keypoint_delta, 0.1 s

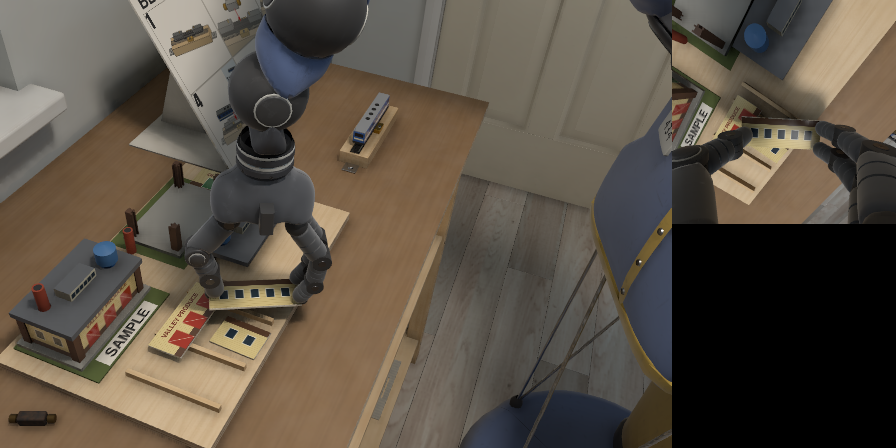R -57 597 553, -5 100 -1, 99 5 16, 81, tips 0 -53 177, 15 51 178, -15 51 178. Camera 667, 4 67 74, 100 -6 0

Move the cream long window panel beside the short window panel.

R492500477519501541487498470t500509500i500493500m500493500
